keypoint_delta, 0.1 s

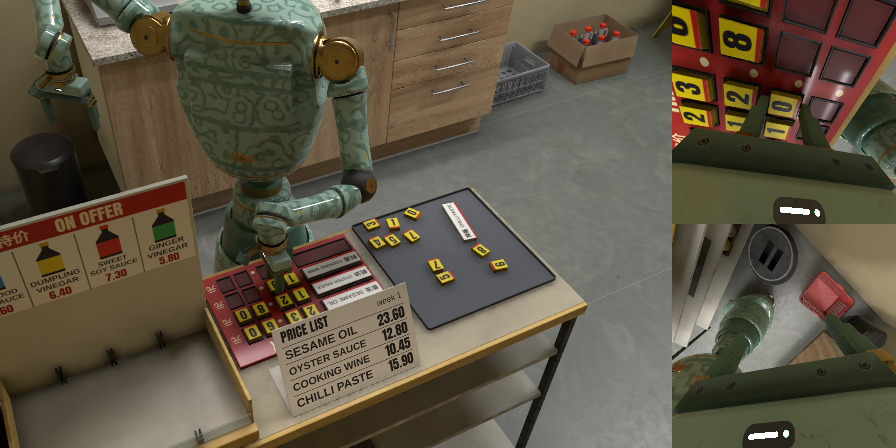R -627 1040 1479, 0 100 0, -97 0 22, 110. L -116 1306 1196, 1 100 0, -45 0 89, 44. Base. Camera 2140, 2 68 73, 100 -3 0

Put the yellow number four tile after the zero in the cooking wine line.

R500500500 L502486500 B500500500
